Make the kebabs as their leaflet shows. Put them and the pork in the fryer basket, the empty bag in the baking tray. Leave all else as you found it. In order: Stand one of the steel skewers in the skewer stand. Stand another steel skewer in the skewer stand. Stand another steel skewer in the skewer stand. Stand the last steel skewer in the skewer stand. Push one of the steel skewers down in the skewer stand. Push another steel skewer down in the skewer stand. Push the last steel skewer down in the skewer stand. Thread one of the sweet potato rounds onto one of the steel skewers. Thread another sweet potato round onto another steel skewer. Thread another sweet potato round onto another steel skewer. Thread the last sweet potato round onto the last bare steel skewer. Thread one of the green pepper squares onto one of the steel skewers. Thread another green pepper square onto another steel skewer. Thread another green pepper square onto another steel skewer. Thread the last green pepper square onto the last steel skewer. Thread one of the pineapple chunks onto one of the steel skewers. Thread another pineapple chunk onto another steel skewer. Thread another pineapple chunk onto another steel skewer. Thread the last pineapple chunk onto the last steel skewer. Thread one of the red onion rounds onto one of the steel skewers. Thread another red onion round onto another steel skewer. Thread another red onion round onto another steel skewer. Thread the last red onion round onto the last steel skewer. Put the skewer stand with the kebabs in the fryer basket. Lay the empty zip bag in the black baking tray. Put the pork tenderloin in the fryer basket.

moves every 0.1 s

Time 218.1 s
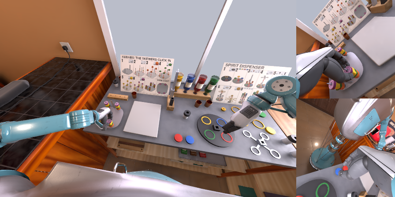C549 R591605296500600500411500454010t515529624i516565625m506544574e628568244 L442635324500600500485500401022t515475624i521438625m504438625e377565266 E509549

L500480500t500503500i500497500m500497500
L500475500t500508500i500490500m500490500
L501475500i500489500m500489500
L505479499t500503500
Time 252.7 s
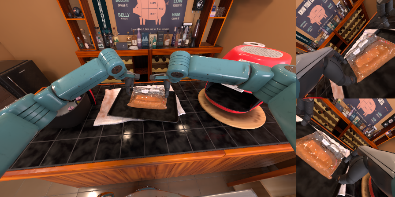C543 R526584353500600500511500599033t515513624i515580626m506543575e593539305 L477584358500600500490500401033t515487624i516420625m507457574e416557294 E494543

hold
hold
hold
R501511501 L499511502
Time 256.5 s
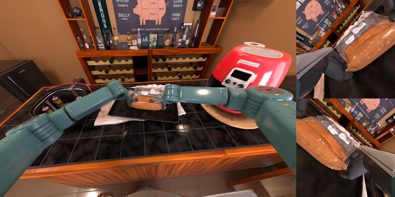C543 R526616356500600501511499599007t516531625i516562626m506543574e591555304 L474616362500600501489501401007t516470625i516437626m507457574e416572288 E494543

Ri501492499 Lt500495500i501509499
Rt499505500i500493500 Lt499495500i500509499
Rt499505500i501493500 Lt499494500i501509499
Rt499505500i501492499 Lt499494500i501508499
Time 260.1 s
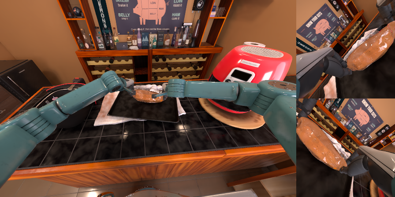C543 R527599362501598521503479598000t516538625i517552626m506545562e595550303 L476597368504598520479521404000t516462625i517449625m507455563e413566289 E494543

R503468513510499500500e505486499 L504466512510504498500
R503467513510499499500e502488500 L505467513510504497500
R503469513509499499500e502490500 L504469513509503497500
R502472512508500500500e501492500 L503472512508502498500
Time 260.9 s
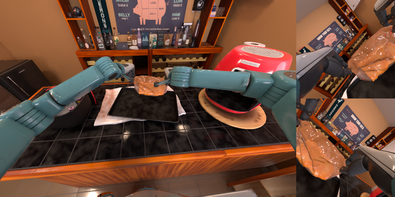C543 R529581370501592539503461592000t516538625i517552626m506545562e597543303 L479578377511592537475539411000t516462625i517449625m507455563e413560291 E494543

hold
hold
hold
L500500499
L499500499
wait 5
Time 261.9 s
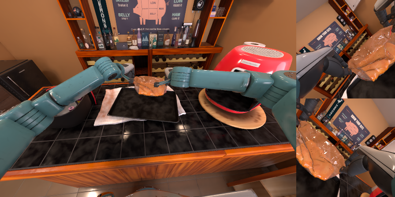C543 R529581370501592539503461592000t516538625i517552626m506545562e597543303 L479578377511592537475539411000t516462625i517449625m507455563e413561291 E494543

hold
hold
hold
hold
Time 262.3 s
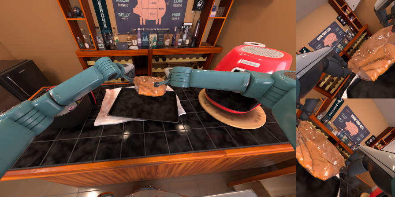C543 R529581370501592539503461592000t516538625i517552626m506545562e597543303 L479578377511592537475539411000t516462625i517449625m507455563e413561291 E494543

hold
hold
hold
hold
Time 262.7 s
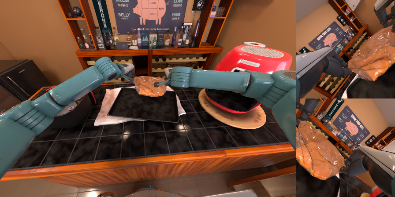C543 R529581370501592539503461592000t516538625i517552626m506545562e597543303 L479578377511592537475539411000t516462625i517449625m507455563e413561291 E494543

hold
hold
hold
hold
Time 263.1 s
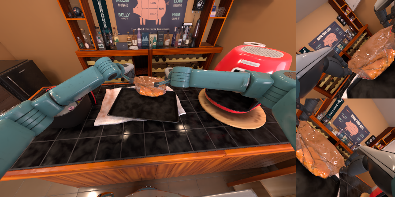C543 R529581370501592539503461592000t516538625i517552626m506545562e597543303 L479578377511592537475539411000t516462625i517449625m507455563e413561291 E494543

hold
L500500499
hold
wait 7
R501495503502500500500 L500495503502500500500
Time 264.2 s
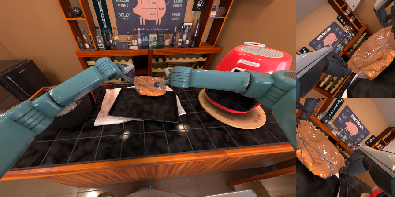C543 R529581370501592539503461592000t516538625i517552626m506545562e597543303 L479578377511592537475539411000t516462625i517449625m507455563e413561291 E494543

R501490507504500500500 L501490507504501499500
R502483512506500500500 L501482512506502498500
R502477515508500500500 L502476515508503497500
R502472517509500500500 L502472517509503497500
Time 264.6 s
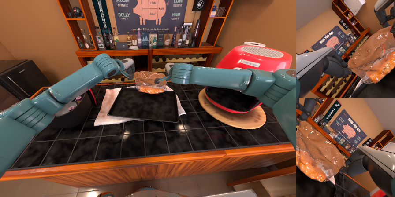C543 R529574375501589547503453588000t516538625i517552626m506545562e597541303 L479572382514589544473546415000t516462625i517449625m507455563e414559292 E494543

R502469517510500500500e500490500 L502470517509503497500
R502468515510500499500e500490500 L501470515509502497500
R502470512508500499500e499489500 L501472512508500497500
R501477508506500500500 L501479508506499498500
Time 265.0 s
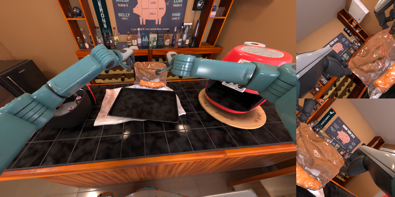C543 R530561382502582557502443582000t516538625i517552626m506545562e596537303 L480560389519582554473557422000t516463625i517449625m507455563e416556293 E494543

R501484505504500500500 L501486504504500499500
R501492502502500500500 L500493502
hold
R500499499
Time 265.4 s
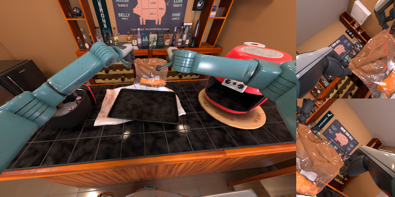C543 R530558384502580560502440580000t516538625i517552626m506545562e596537303 L480556390519580557474560424000t516463625i517449625m507455563e417555294 E494543

hold
hold
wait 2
R499499499
hold
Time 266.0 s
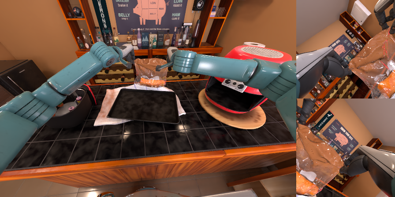C543 R530558384502580560502440580000t516538625i517551626m506545562e596537303 L480556390519580557474560424000t516463625i517449625m507455563e417555294 E494543

R500499499
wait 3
R500494500501501500500 L500496500502500499500
R499489500502501500500 L500493501i509539473
R499481501504502500500 L501489502503501499500
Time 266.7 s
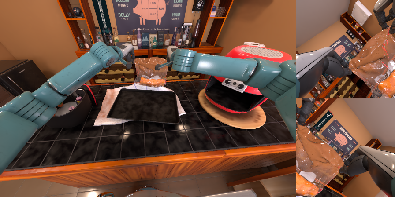C543 R530556384502579561503439579000t516538625i517551626m506545562e595536303 L480555391520579558474561425000t516462625i517449625m507455563e417555294 E494543

R499476501505503500500 L502485502505501498500
R499479501504503500500 L501487501504501498500
R499486501503502500500 L501491501503501499500i509540474
R499492500
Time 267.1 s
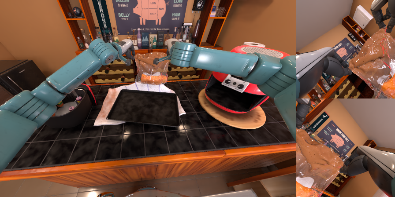C543 R530548385504576565506434575000t515538625i517551626m506545562e593534304 L481550392522575562474566429000t516462625i517449625m507455563e417554294 E494543

hold
hold
hold
hold
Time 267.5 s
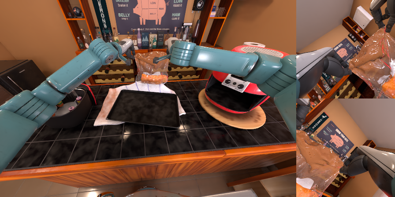C543 R530547385504575566506434575000t515538625i517551626m506545562e593534304 L481550392522575562474566429000t516462625i517449625m507455562e417554294 E494543

hold
R500557500e500525501 L499557500e498532492
R500595500e499544502 L499595500e500553485
R500522501e500509501 L500523500e499511497
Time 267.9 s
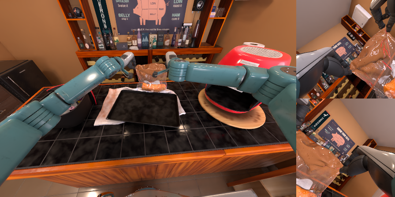C543 R530568385505575566506434575000t515538625i517551626m506545562e593543305 L481570392522575562474566429000t516462625i517449625m507455562e417565291 E494543

R500426501e500464499 L501427500e498457511
R501476496e500488500 L500475496e498486503
R500568495e498533501 L500569496e502540488
R500526502499500499500e499512501 L499527503e500514497
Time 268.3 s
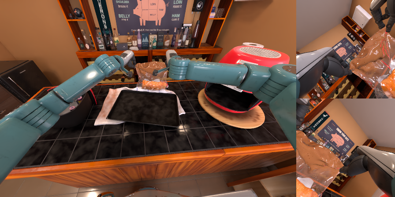C543 R530566386505575566506434575000t515538625i517551626m506545562e593542306 L481569392522575562474566429000t516462625i517449625m507455562e417564293 E494543

R499435504e499468499 L500435504e498461510
R500477496e500489500 L500476496e499487503
R500570493e499535501 L500571493e503541488
R500543501e500520501 L500544502e500524494
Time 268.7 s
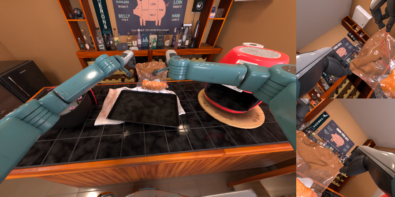C543 R530566386505575566506434575000t515538625i517551626m506545562e593542307 L481569393522575562474566430000t516462625i517449625m507455562e417565293 E494543

R500455505e501477499 L501456505e498473508
R500437497e501469499 L500436497e498463509
R500471493 L500472492
hold
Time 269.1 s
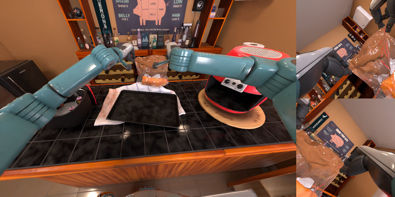C543 R529551385505575566506434575000t515538625i517551626m506545562e593535306 L481554392522575562474566430000t516462625i517449625m507455562e417556295 E494543

R500503504
hold
hold
hold
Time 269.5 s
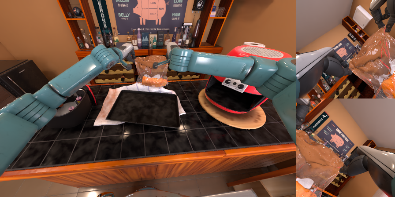C543 R529552385505575566506434575000t515538625i517551626m506545562e593535305 L481555392522575562474566429000t516462625i517449625m507455562e417556294 E494543

hold
hold
R501500501 L500499501
L500499500
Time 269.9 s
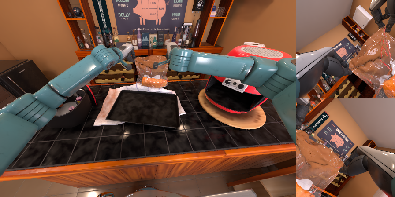C543 R530552385505575566506434575000t515538625i517551626m506545562e593535304 L481555392522575562474566429000t516462625i517449625m507455562e417556294 E494543

hold
hold
hold
hold
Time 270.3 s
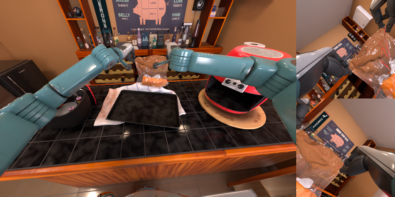C543 R530552386505575566506434575000t515538625i517551626m506545562e593535304 L481555392522575562474566429000t516462625i517449625m507455562e417556294 E494543

hold
hold
hold
hold
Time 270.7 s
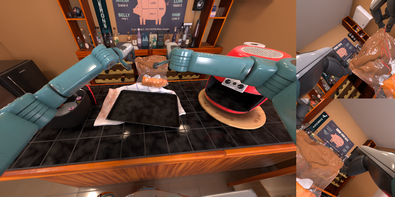C543 R530552386505575566506434575000t515538625i517551626m506545562e593535304 L481555392522575562474566429000t516462625i517449625m507455562e417556294 E494543

hold
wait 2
R499540503 L500547503
R499563507e495531503 L501577505
R499493507e498496501 L501506505
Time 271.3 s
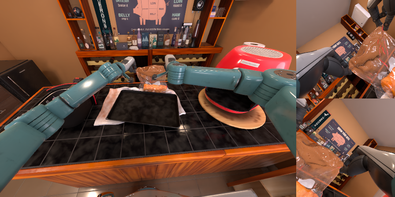C543 R530567387505575565506434575000t515538625i517551626m506545562e592542305 L481573393522576561474565429000t516462625i517449625m507455562e418565291 E494543

R500413503e498457499 L501418502
R500472496e501487499 L500474496
R500570495e500533501 L500571495
R500526503e500512501 L499528503
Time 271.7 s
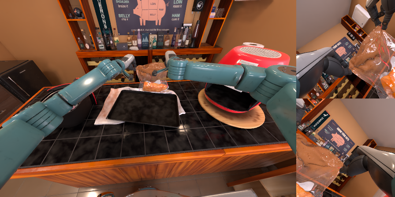C543 R529565388506576565505435576000t515538625i517551625m506545562e592540306 L481572394522576561474565429000t516462625i517449625m507455562e418563293 E494543

R500432504e498466499 L501433504
R500475496e500488499 L500475496e497485503
R500572492e500536501 L500573493e502541488
R500545501499500500500e501521501 L500546502e500524493
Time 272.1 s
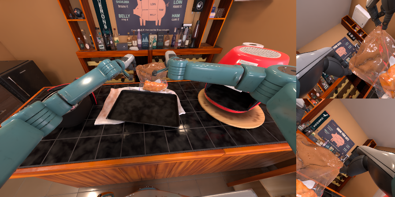C543 R529566388505576565505434575000t515538625i517551625m506545562e592540306 L481573394522576562474565429000t516462625i517449625m507455562e418563293 E494543

R500456505e500477499 L501457505e498472507
R500435497 L500434496
R500470492 L500472492
hold
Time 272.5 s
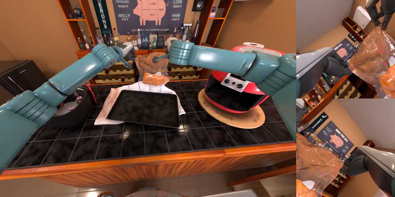C543 R529547388505575566506434575000t515538625i517551625m506545562e592533306 L481554394522575562474566430000t516462625i517449625m507455562e417554295 E494543

hold
L500501501
hold
hold
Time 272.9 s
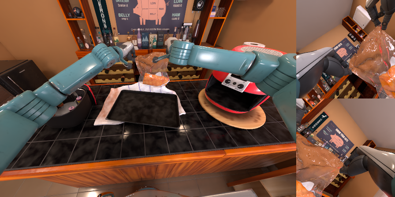C543 R529547387505575566506434575000t515538625i517551625m506545562e592533305 L481554394522575562474566429000t516462625i517449625m507455562e418554295 E494543

hold
hold
hold
hold
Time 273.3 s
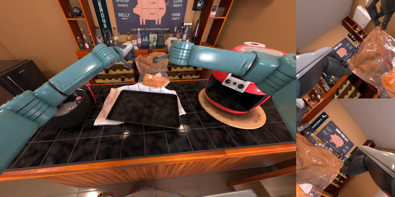C543 R529548387505575566506434575000t515538625i517551625m506545562e592533305 L481554394522575562474566429000t516462625i517449625m507455562e418554294 E494543

hold
hold
hold
hold
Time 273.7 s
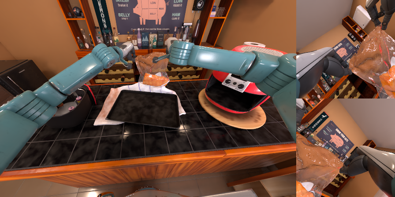C543 R529548387505575566506434575000t515538625i517551625m506545562e592533305 L481554394522575562474566429000t516462625i517449625m507455562e418554294 E494543

hold
hold
hold
hold
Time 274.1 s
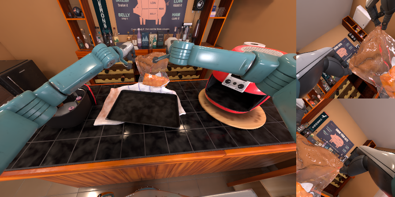C543 R529548387505575566506434575000t515538625i517551625m506545562e592533305 L481554394522575562474566429000t516462625i517449625m507455562e418554294 E494543

hold
hold
R500507499 L500508499
R500548500e501523501 L500549500
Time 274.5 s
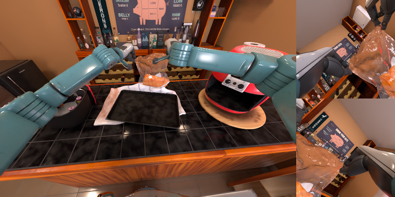C543 R529551388505575566506434575000t515538625i517551625m506545562e592534305 L481558394522575562474566430000t516462625i517449625m507455562e418555294 E494543

R500575500e500536501 L500575500
R500502501 L500501501
R500419500e498460499 L500418500
R500473496e501484499 L500473497
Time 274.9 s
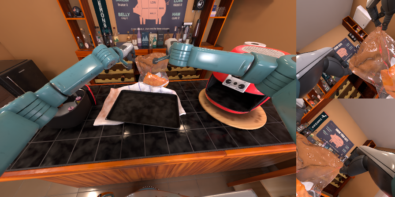C543 R529545388505574567506433574000t515538625i517551625m506545562e592534305 L481552394523574563475567430000t516462625i517449625m507455562e418555294 E494543

R500572495e500534501 L500574496
R500544502e501521501 L500545502
R500455504e500477499 L501455503
R500434497 L500434497
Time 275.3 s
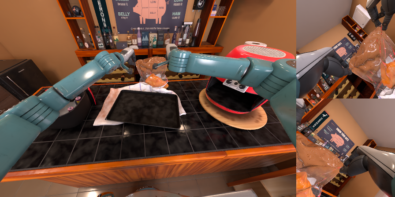C543 R529550388505575566506434575000t515538625i517551625m506545562e592536304 L481557394523575563475566430000t516462625i517449625m507455562e418558292 E494543

R500469492 L500471493
hold
hold
hold
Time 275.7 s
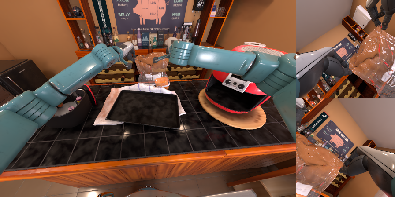C543 R529548387505575566506434575000t515538625i517551625m506545562e592533304 L481555393522575562474566429000t516462625i517449625m507455562e418554293 E494543

hold
hold
hold
hold
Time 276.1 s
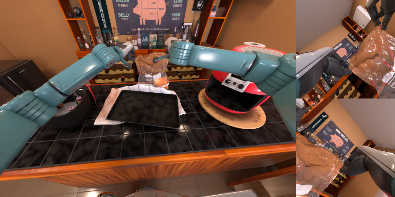C543 R529548387505575566506434575000t515538625i517551625m506545562e592533305 L481554394522575562474566429000t516462625i517449625m507455562e418554294 E494543

L500501500
hold
hold
hold
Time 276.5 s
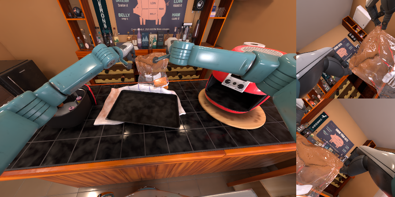C543 R529548387505575566506434575000t515538625i517551625m506545562e592533305 L481555394522575562474566429000t516462625i517449625m507455562e418555294 E494543

hold
hold
hold
R493546501 L493542502
R487575502e487537507 L487567502
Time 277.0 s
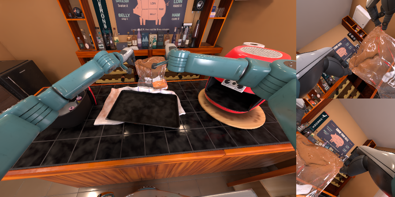C543 R528560388505575565506434575000t515538625i517551625m506545562e591537306 L479566394522575562474566429000t516462625i517449625m507455562e417558294 E494543

R488508503e490501504 L488501503e491496498
R495425501e495461500 L495422501e494449510
R500477496e499490500 L500475496
R501568496e501534501 L501568497
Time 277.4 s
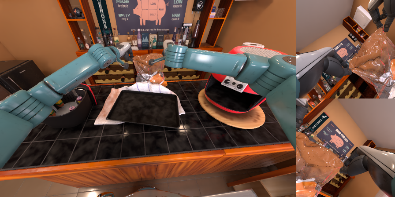C543 R526556388505575566506434575000t515538625i517551625m506545562e588534308 L477560395522575562474566429000t516462625i517449625m507455562e415553295 E494543

R500540503e501520501 L500542503
R499455504e500478499 L500456503
R500437496e500469498 L500437496
R500473493e499486499 L501474494
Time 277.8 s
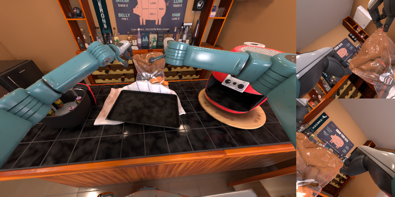C543 R526547388505575566506434575000t515538625i517551625m506545562e589533307 L478552394522575562474566430000t516462625i517449625m507455562e415552295 E494543

L500499501
hold
hold
hold
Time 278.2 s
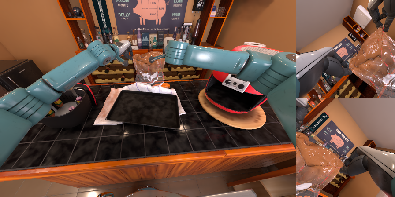C543 R526547388505575566506434575000t515538625i517551625m506545562e589533306 L478552394522575562474566429000t516462625i517449625m507455562e415551294 E494543

hold
hold
hold
R500501500
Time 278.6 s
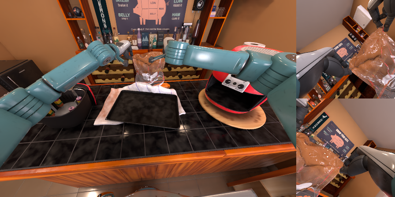C543 R526548388505575566506434575000t515538625i517551625m506545562e589533306 L478552394522575562474566429000t516462625i517449625m507455562e415551294 E494543

hold
hold
R500500501
hold
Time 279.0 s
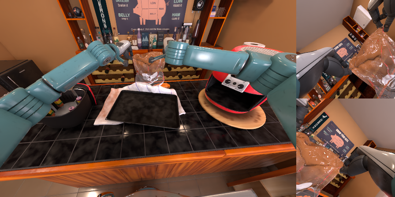C543 R526548388505575566506434575000t515538625i517551625m506545562e589533306 L478552394522575562474566429000t516462625i517449625m507455562e415551294 E494543

hold
hold
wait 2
R500503494499500500500 L499502494499500500500
R499507488498500500500 L498504487498500501500
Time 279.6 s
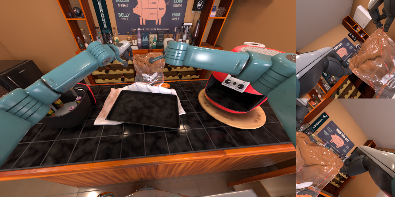C543 R526549386505576565506435575000t515538625i517551625m506545562e589533306 L477553392522576561474565429000t516462625i517449625m507455562e414552293 E494543

R497512479496500500500 L497508479496499502500
R496517471494500501500 L497511472494499502500
R496520466492500501500e505501498 L497513467493499502500
R495521464491500500500 L497515464492499502500
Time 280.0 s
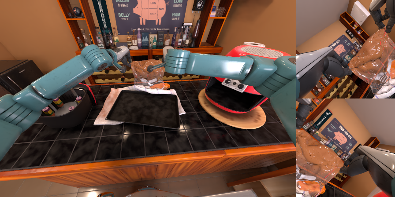C543 R524556374504581558506442581000t515538625i517551625m506545562e591534305 L476558380519581555474558423000t516462625i517449625m507455562e408554290 E494543

R495521463491500500500 L496517463491499503500
R495522463490500501500 L495518464490498504500
R495523464489500501500 L496520465489498504500
R495525465488501500500e497505502 L497522466489498503500
